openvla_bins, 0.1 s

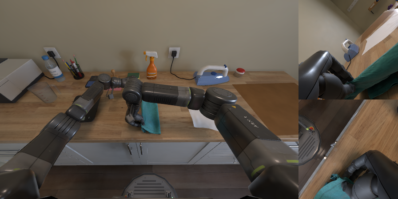R -38 124 567, 56 56 61, -83 35 44, 1, tips 16 42 122, 21 58 125, 4 57 124, -13 53 122, -28 55 109. L -57 -64 724, 55 35 76, -81 44 38, 0, tips 14 -37 125, 18 -53 126, 3 -53 126, -13 -47 122, -28 -49 110. Base. Head 0 48. Camera 1480, 0 -67 -74

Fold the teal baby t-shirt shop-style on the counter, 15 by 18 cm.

122 131 131 129 129 127 0 128 128 128 128 128 128 128 128 128 128 128 128 128 128 128 123 131 132 128 128 128 0 128 128 128 128 128 128 128 128 128 128 128 128 128 128 128 128 128 128 128 128
